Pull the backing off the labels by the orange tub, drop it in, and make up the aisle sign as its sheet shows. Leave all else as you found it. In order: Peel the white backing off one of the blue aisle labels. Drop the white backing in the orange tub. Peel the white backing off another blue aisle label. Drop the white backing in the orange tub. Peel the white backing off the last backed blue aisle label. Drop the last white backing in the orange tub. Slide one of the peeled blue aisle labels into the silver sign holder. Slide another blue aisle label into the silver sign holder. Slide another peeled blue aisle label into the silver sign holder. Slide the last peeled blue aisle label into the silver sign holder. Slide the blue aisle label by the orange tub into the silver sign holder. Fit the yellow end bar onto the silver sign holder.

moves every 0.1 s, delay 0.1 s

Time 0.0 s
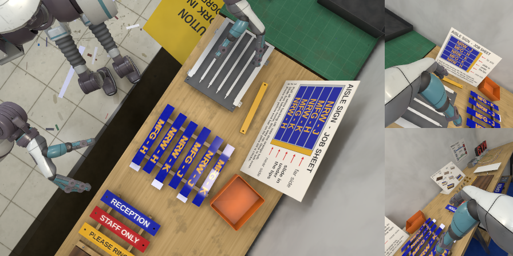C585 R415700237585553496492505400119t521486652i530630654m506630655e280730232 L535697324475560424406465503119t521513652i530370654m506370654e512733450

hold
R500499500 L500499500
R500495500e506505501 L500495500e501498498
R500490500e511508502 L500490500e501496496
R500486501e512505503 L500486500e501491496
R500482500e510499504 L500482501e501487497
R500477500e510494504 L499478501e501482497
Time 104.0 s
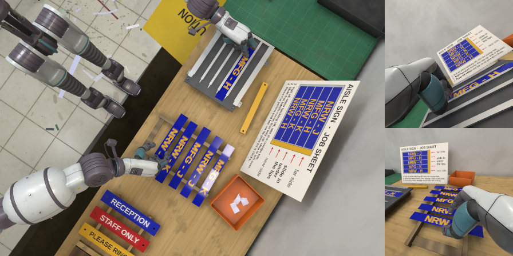C585 R465743247531582548584500446025t521527653i522590655m509555593e322675191 L547739339551580467432560543000t529446600i526441653m508446593e432717459

L468501452e490528466
L468501453e490526464
L469501453e488525463
L471505457e486524463
L476508464e486520468
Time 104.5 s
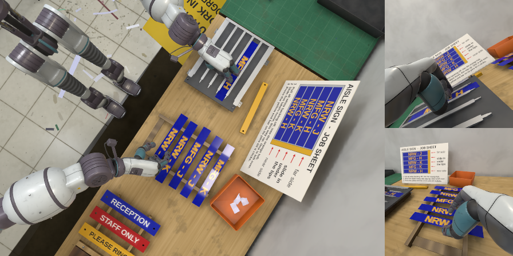C585 R465743247531582548584500446025t521527653i522590655m509555593e322675191 L532740315551580468432560543000t529446600i526441653m508446593e426731440

L489516485
L505518507
L519514529
L527508542i500499500
L532508549
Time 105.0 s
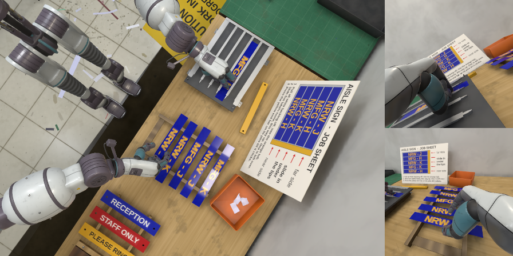C585 R465743247531582548584500446025t521527653i522590655m509555593e322675191 L534744320551580467433561542000t529446600i526439654m508446593e424730442

L533508549e515473538
L533508549i500501500e515472536
L534508549e513472533
L534509549e512473530
L533508547i500504499e511473527
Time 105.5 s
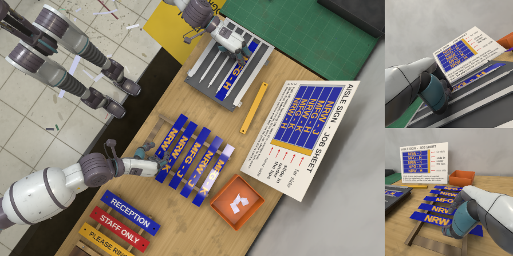C585 R465743247531582548584500446025t521527653i522590655m509555593e322675191 L549744343551579466433561543000t530445600i526437655m508446593e431716460

L526508539i500505498
L519508528
L511508515i500505498
L506508507i502511496
Li502513496
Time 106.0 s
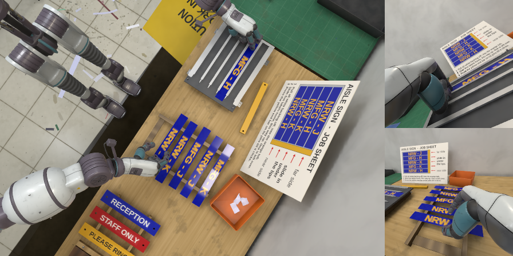C585 R465743247531582548584500446025t521527653i522590655m509555593e322675191 L556744354551579466433561543000t530445600i525436655m508446593e433709467

Li501509497
L502507503i501509497
L500501501i501508497
L498493496
L489488482
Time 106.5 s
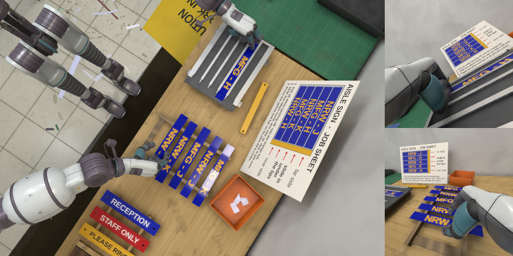C585 R465743248531582548584500446025t521527653i522590655m509555593e322676191 L556743354551580467433560543000t530445600i526441653m508446593e434709467

L479486467i501508497
L472491458i500501500
L469496454i500499501e493525473
L469500453i499497501
L470500454i500499500
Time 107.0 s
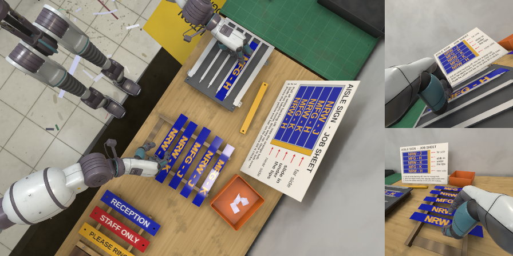C585 R465743247531582548584500446025t521527653i522590655m509555593e322675191 L544739336551580467432560543000t529446600i526441653m508446593e432717459

L470501455
L469499454i500499500e490525464
L469500454e490524463
L470500455e488523462
L474504461e487520465
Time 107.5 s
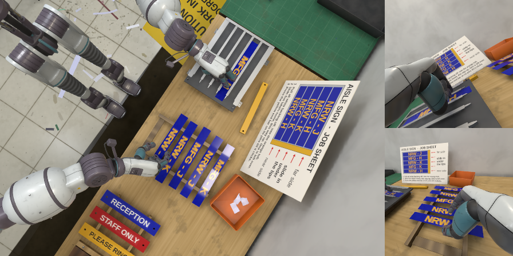C585 R465743247531582548584500446025t521527653i522590655m509555593e322676191 L528740310550580468432560543000t529446600i526441653m508446593e426733436

L480506469e487515472
L487516483e487510484
L494520495
L499519503
L501513505
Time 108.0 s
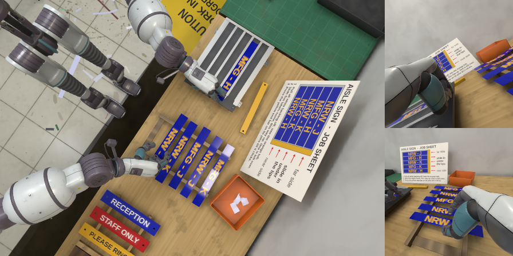C585 R465743247531582548584500446025t521527653i522590655m509555593e322675191 L522745301551580467433560542000t529446600i526440654m508446593e420738428

L504514508i500499500
L507513510
L510512511
L512512513
L513512515i499503499
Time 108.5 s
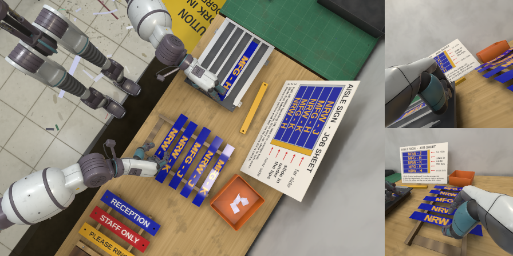C585 R464743247531582549584500446025t521527653i522590655m509555593e322676191 L523745304551579466433561542000t530446600i526437655m508446593e420737431

L512513513
L508512507i500505498
Li501507498
Li501507498
Li501508497
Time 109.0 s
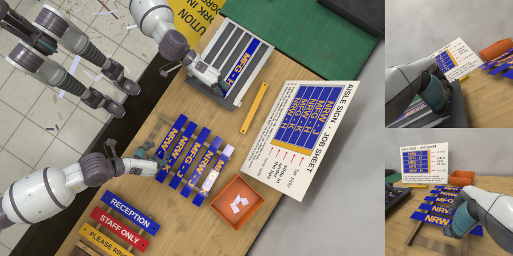C585 R465743247531582549584500446025t521527653i522590655m509555593e322676191 L525745307551579466433561542000t530445600i525436655m508446593e420736433

R503500501 L504511503i501510497
R506504505 L504504502i501509497
R509509509500500501500 L504494502i502513495
R511514513501500501500 L500483505i501510497
R512516514501500501500 L493475511i502510496e508490515
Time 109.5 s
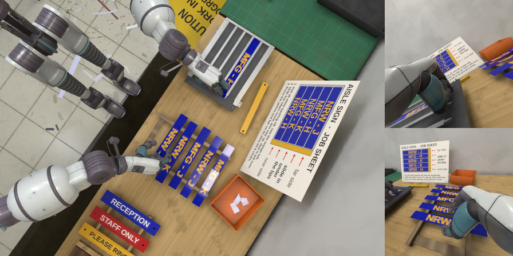C585 R468747251530582549584501446025t521527653i522590655m509555593e326679192 L525742308550580467432560542000t530445600i527445652m508446593e422735434

R507518511 L480479525i500502499e494488529
R503517506 L469489537i500499500e476486541
R499516503 L463497545i499497501e464485546
R499510502 L465496543e462483544
R497511502 L472500535e468484535
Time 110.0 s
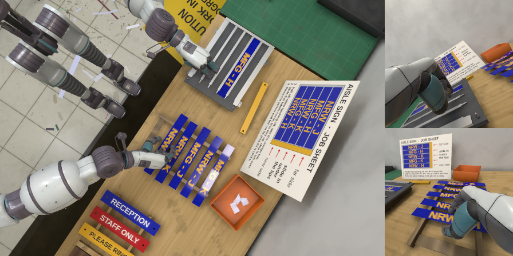C585 R469754254529582549584502446025t521527653i522590655m509555593e328685195 L511735325550580467432560543000t530445600i526444652m508446593e411728453

R499507501 L481499524i500499501e478487524
L491500512
L497502504
Li500499500
Rt499499500i499499500 L500502500
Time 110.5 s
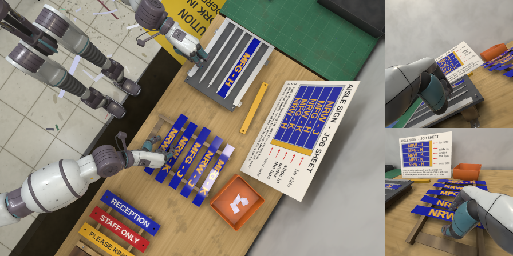C585 R469755254530582549584502446025t522527653i522590655m509555593e328685195 L506734331551580467433560543000t530445600i526441653m508446593e405724460

hold
Li500501500
R499504500 L500500500i500499500
L500499500
Rt499499500 L500499500
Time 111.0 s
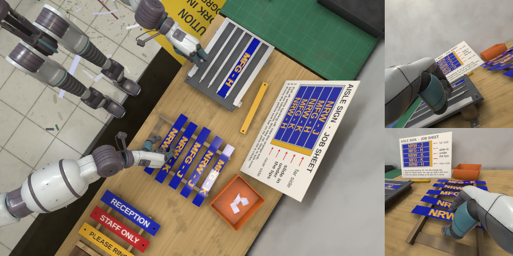C585 R469755254530582549584501446025t522527653i522590655m509555593e328685195 L505735332551580468433560543000t530446600i526440654m508446593e405724460

hold
Li499499500
hold
R499503500
R499501500t498498500
R499500500t499503500i500496500
Rt500507500i501492500
Rt500510500i501490500
Rt500512500i501489500
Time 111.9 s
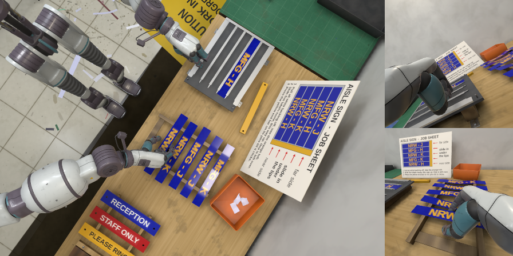C585 R469755254530582549584502446018t522531653i523585655m509555593e328685195 L505734331551580468432560543000t529446600i526441653m508446593e405724460

Rt500509500i501494500
Rt499500500i501495500
Rt500500499i500498499m500500498
Rm500500496
Rt500503499i500496499
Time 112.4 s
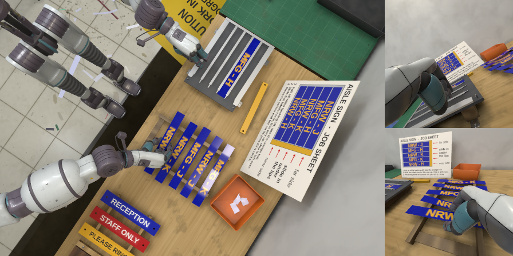C585 R469755254530582549584502446006t521538653i524575655m509555592e328685195 L506734331551580468432560543000t529446600i526441653m508446593e405724460

Rt500503500m500500496
hold
Ri500499500
hold
Ri500498500
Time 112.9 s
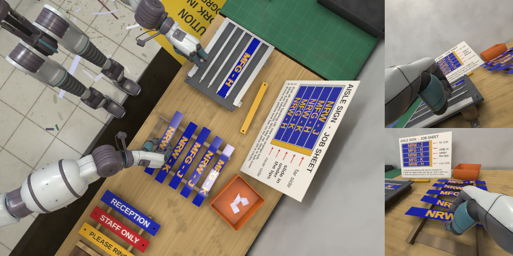C585 R469755254530582549584502446004t521540653i524574655m509555587e328685195 L505734331551580468432560543000t529446600i526441653m508446593e405724460

Rm500500499
R500500500
hold
hold
R500493500 L499500500
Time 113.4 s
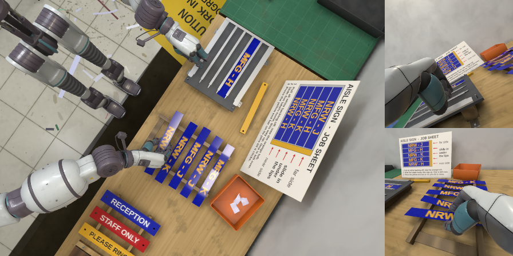C585 R469755254530582549584502446004t521540653i524574655m509555586e328685195 L505734331551580468432560543000t529446600i526441653m508446593e405724460

R500486500
R501478501 L499499500
R502472504e503488494
R504462508e507485492
R506457513e511486493
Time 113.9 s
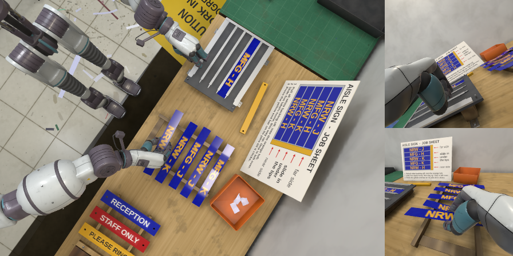C585 R470745255530582549584502446004t521540653i524574655m509555586e329680193 L505734331551580468432560543000t529446600i526441653m508446593e405724460

R510462524498501499500e518499499
R514472535495501498500e526513506
R516487546494502497500e534527514
R518497549493502496500e537534520
R517504549493502495500e537536525
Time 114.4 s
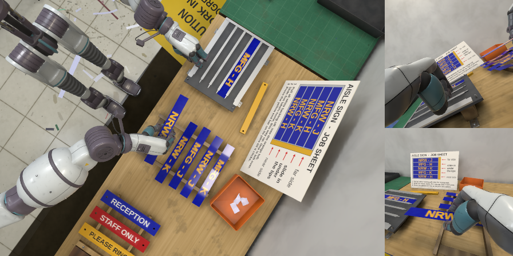C585 R476731271534584543583495444004t521540653i524574655m509555586e342687197 L505734331551580468432560543000t529446600i526441653m508446593e405724460

R515509543493502495500e532534526
R509518528e518527521
R503527513498501499500e504520514
R500530501e495513509
R499528499e493510507
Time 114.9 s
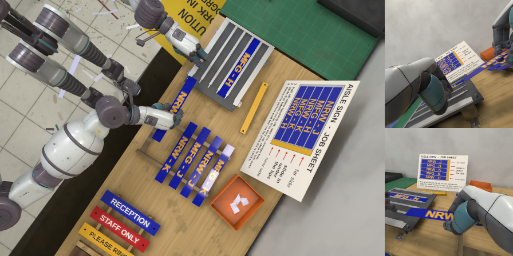C585 R481739286539585536581487443004t521540653i524574655m509555586e350700206 L505734332550580468432560543000t529446600i526441653m508446593e405724460

R499523498e493507505
R499518500e495506504
R500509499
hold
hold
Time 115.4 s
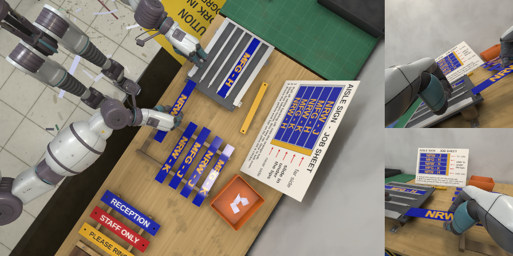C585 R481748285539585536581487443004t521540653i524574655m509555586e348702208 L505734332550580468432560543000t529446600i526441653m508446593e405724460

hold
hold
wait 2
L500499500
hold
hold
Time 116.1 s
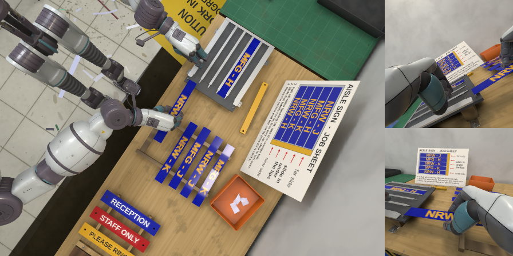C585 R481748285539585536581487443004t521540653i524574655m509555586e348702208 L505734331550580468432560543000t529446600i526441653m508446593e405724460

hold
R500500502499501502500 L497500494
R500500504498503503500 L493501487
R503501508498502503500 L487502477
R506502510 L483503471500500499500
R507502510 L485508474
